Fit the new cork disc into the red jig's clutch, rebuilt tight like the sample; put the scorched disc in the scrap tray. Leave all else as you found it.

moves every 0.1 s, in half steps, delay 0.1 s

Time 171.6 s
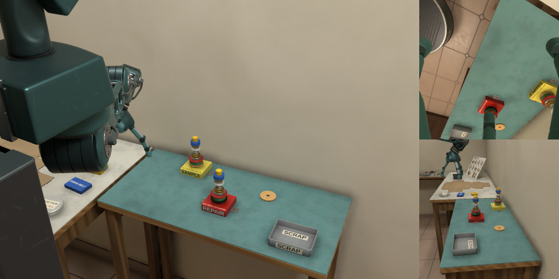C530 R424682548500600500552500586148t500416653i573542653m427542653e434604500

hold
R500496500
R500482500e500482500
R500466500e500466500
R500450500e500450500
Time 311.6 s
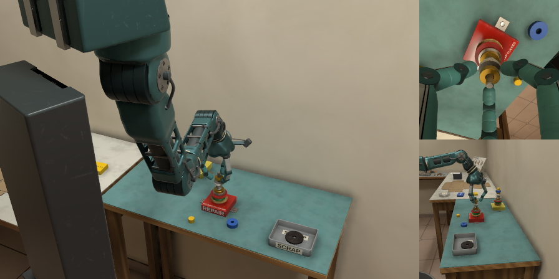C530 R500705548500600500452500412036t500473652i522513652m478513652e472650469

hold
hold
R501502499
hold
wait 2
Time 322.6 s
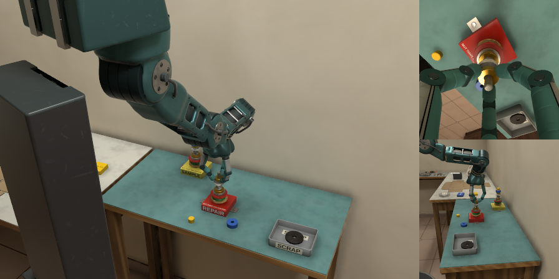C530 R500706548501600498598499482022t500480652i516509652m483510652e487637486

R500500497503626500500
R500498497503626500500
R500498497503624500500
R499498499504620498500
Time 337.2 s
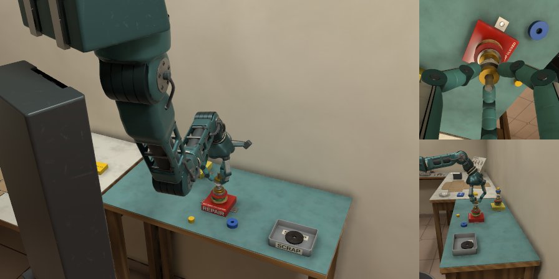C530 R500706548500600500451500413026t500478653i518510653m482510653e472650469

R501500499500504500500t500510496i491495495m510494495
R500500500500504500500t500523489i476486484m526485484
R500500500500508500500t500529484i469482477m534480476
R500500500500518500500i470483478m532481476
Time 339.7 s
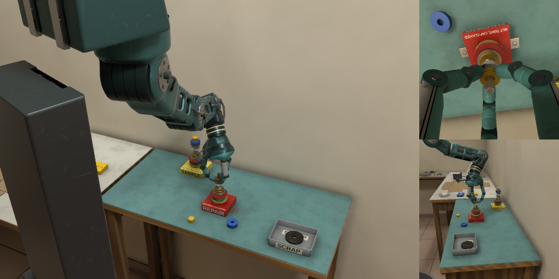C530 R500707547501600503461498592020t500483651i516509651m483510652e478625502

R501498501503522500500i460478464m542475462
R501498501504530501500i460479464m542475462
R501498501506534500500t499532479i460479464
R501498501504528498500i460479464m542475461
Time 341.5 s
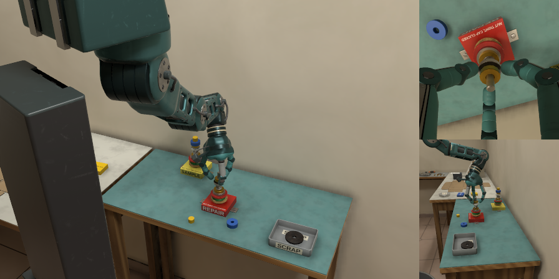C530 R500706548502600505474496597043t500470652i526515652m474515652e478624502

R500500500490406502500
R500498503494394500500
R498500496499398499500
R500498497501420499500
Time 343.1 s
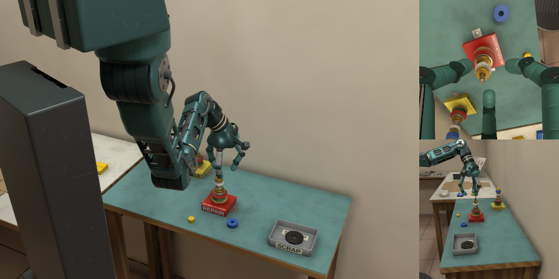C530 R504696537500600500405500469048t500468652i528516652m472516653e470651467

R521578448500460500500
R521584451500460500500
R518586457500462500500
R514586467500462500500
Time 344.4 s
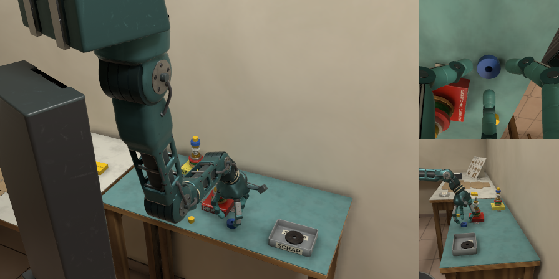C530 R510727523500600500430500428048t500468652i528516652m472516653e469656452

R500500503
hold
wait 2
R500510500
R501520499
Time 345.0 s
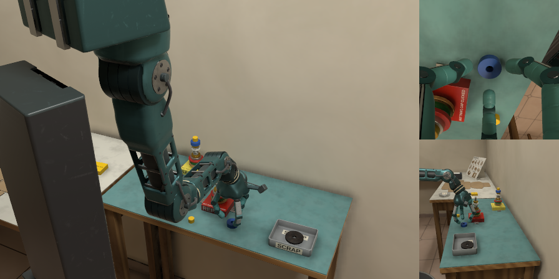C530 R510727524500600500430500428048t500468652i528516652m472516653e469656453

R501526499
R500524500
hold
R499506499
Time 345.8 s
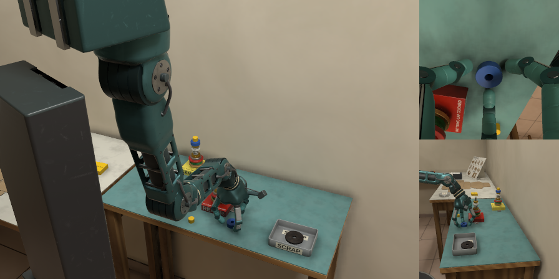C530 R510732523500600500430500428048t500468652i528516652m472516653e470655454

Rt500505500
Rt500505500i496498500m504497500
Rt500505500i496498500m504497500
Rt500505500i496498500m504497500
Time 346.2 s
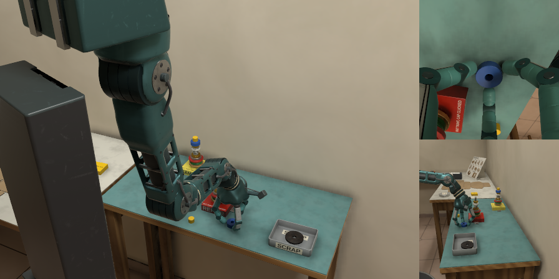C530 R510732523500600500430500428035t500475652i523513652m478513653e470655454

Rt500505500i496498500m505497500
Rt500502499i498499499m503498499
Rt500506497i493496497m508495496
Rt500510495i488493494m513493493
R500498500t500511496i486492494m514492493
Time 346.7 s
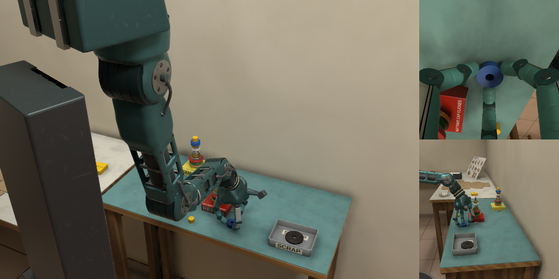C530 R510732523500600500430500428032t500476653i522513652m479512653e470655454

R501490501500506500500
R501478501500512500500t500510496
R497454509500516500500
R491432519500516500500
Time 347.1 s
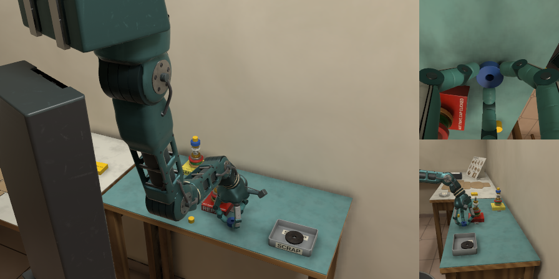C530 R510730524500600500427500431031t500477652i521512652m480512652e470655454

R487412532499516499500
R483402542499516499500
R481402547500516500500
R479408552499516501500
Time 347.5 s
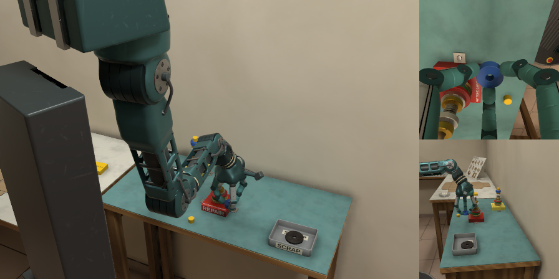C530 R508713529500600500420500440031t500477652i521512652m480512652e469655457

R478416553499514501500
R481424553500514500500
R481448550500516500500
R482474546500516500500
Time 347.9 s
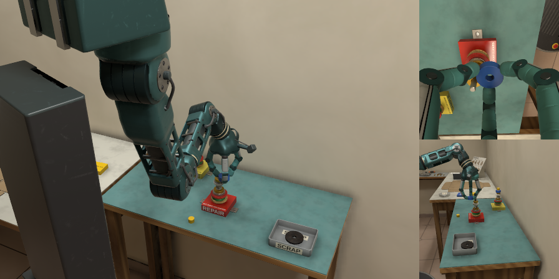C530 R503696540500600500414500449031t500477652i521512652m480512652e470651468

R484502535499510501500
R490516526499506501500
R493516513500502500500
hold
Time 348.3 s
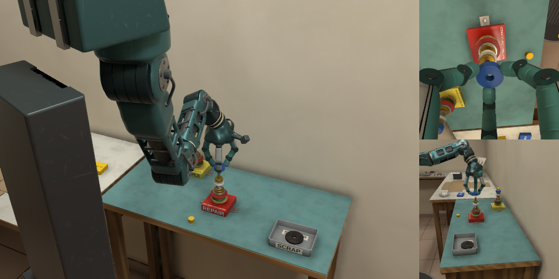C530 R500695548500600500410500457031t500477652i521512652m480512652e470647477

hold
hold
R503508500
R503514500
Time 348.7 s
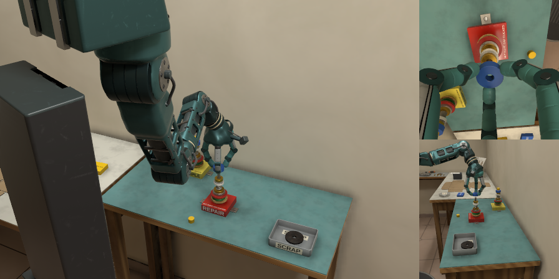C530 R500695548500600500410500456031t500477652i521512652m480512652e470647476

R501518501
R500518500
R500522500
R501526499
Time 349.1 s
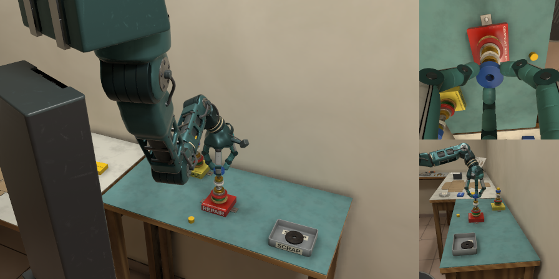C530 R500698548500600500410500456031t500477652i521512652m480512652e470647476

R500522500
R500516500
R500510500
hold
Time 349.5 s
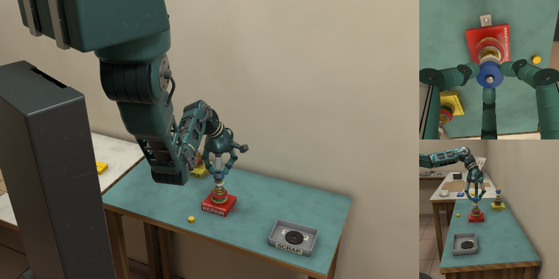C530 R500703548500600500410500456031t500477652i521512652m480512652e470648476

hold
Rt500505498i493496497m507496497
Rt500501500i499500500m501500500
R501500499500502500500t500499500i501500500m499500500
Rt500498500i501501500m499501500
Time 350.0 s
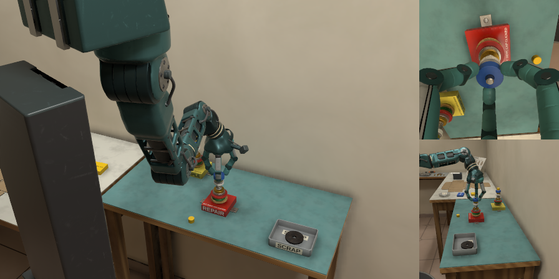C530 R500703548500600500410500457033t500476653i522513652m478512653e470648476

R500492500500506500500t500498500i502501500m498501500
R500482500500508500500t500497500i502501500m498501500
R500464500500508500500t500495500i504502500m495503500
R499452499500508500500t500495500m496502500
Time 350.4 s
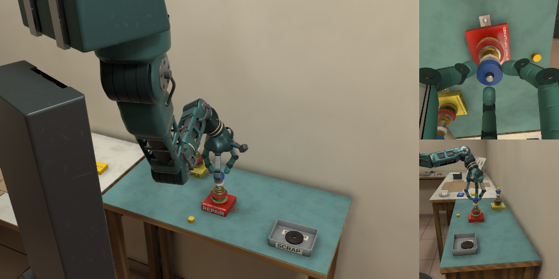C530 R500701548500600500408500460038t500473653i524514652m476514653e470647476

R491448495500510500500
R483456487500510500500
R471476476499510501500
R462498467499510501500
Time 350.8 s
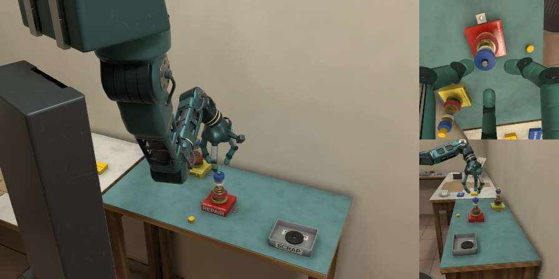C530 R497691545500600501405500467045t500469653i527515652m473516653e469648476

R455522461500510500500
R452542458499508499500
R450562457499508499500
R452574458499510501500
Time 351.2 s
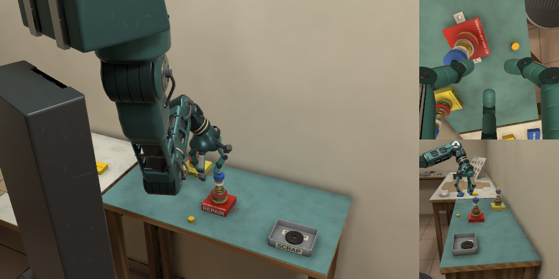C530 R488696538500600500404501473045t500469653i527515652m473516653e465651470

R453584459499510501500
R458588463500508500500
R466584472500508500500
R477576478501510501500
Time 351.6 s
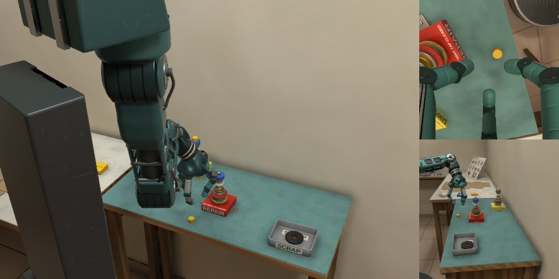C530 R479716530500600500402500480045t500469653i527515652m473516653e461654460

R488556489
R496536496
R499514501500500500500
hold
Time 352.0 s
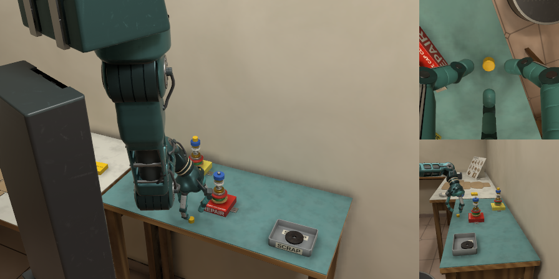C530 R477724528500600500401500483045t500469653i527515652m473516653e461654460

R500500500
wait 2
R501506501
R501516501
R501528501
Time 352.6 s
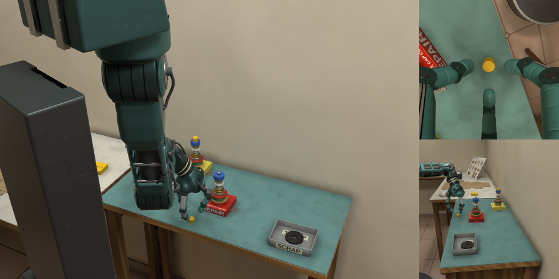C530 R477725528500600500401500483045t500469653i527515652m473516653e461654461

R500536500
R500532500
R500522500
R500510500
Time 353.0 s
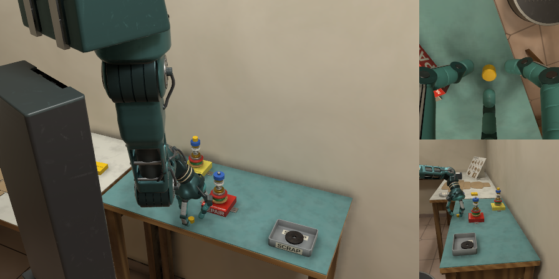C530 R477732528500600500401500483045t500469653i527515652m473516653e461654463

hold
hold
hold
Rt500505500i496498500m505497500
hold
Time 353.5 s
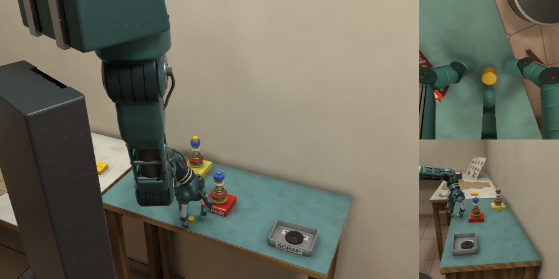C530 R477732528500600500401500483044t500470653i526515652m474515653e461654463

Rt500505500i496498500m505497500
Rt500505500i496498500m505497500
Rt500505500i496498500m505497500
Rt500505500i496498500m505497500
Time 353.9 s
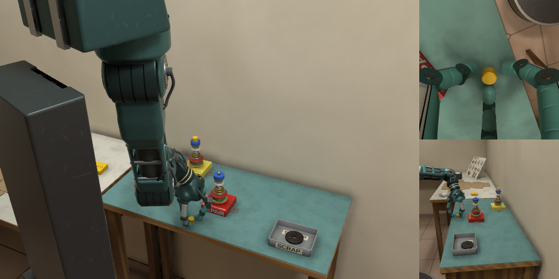C530 R477732528500600500401500483032t500476653i522513652m479512653e461654463

Rt500505500i496498500m505497500
Rt500505500i496498500m505497500
Rt500505500i496498500m505497500
Rt500505500i496498500m505497500
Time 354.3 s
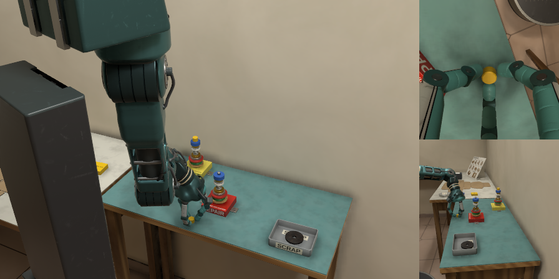C530 R477732528500600500401500483019t500483653i517510652m486508653e461654463

Rt500501500i496498500m501499499
Rt500503499i497498499m504498498
Rt500507497i492496496m509495495
Rt500509496i491495495m512493494
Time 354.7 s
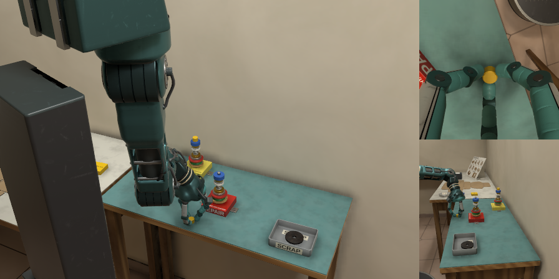C530 R477732528500600500401500483017t500484653i516509653m486508653e461654463

R500496500500498500500i491495495
R500490500500494500500
R500474500500490500500
R500456500500488500500
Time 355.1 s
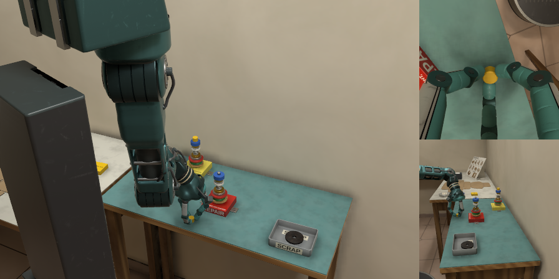C530 R477730528500600500402500479015t500485653i515509652m487507653e461654461

R504436504500490500500
R513420509500490500500
R523408519500490500500
R534408528500488500500t500509496i490494495m512493494
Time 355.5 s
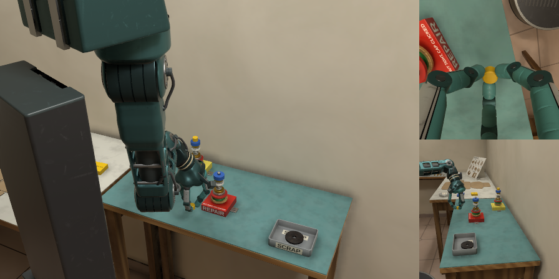C530 R479717530500600501404500473015t500485653i515509652m487507653e461655459

R541412538500488500500t500510495i488493494m513492493
R547418541499488501500t500509496i490494495m511493494
R550430541497490500500t500507496i491495495m510494494
R548448542500490500500
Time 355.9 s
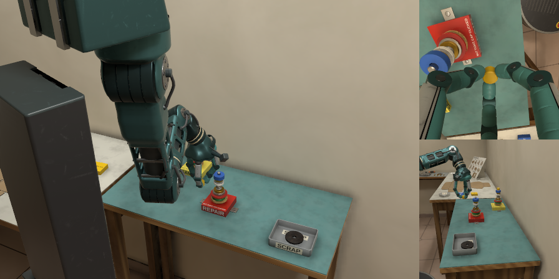C530 R487699537499600500406499465015t500485652i515509652m487507653e464653465

R547472541500490500500
R544492538501488499500m510494495
R539504531501490499500
R529508524
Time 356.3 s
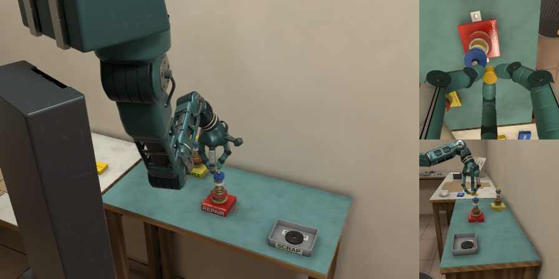C530 R497694546500600500410500457015t500485652i515509652m487507653e469648474

R518506516
R507504507500500500500
hold
hold
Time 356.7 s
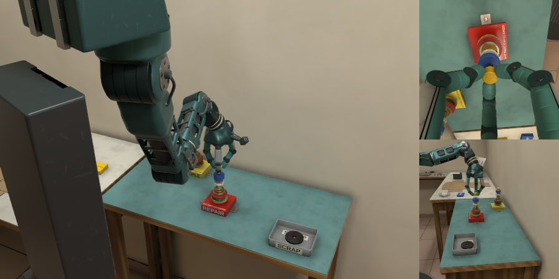C530 R500695548500600500410500456015t500485652i515509652m487507653e470647476

hold
R499506501
R497512503
R499516501
R499514501
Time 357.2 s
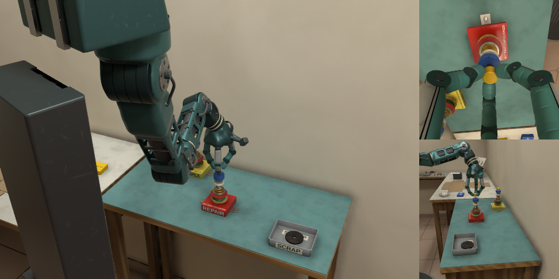C530 R500697548500600500410500457015t500485652i515509652m487507653e470647476

R500514500
R500510500
hold
R500502500
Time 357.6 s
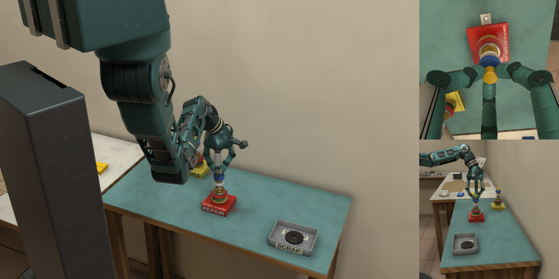C530 R500699548500600500410500457015t500485652i515509652m487507653e470647476

R500502500
hold
Rt500510496i488493494m513492493
R500504500t500518491i478487486m524486484
R500508500t500525485i470482477m531482475
R500512500t500528482i466480472m535480470
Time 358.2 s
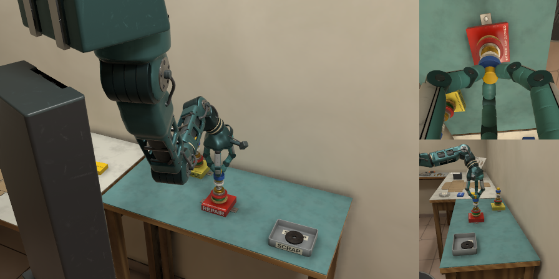C530 R500699548500600500410500457014t500485652i515509652m488507652e470647476

R499516499t500530479i463479468m537478465
R499520499t500533476i461477463m540477460
R499524499
R499526499t500532477m540477461
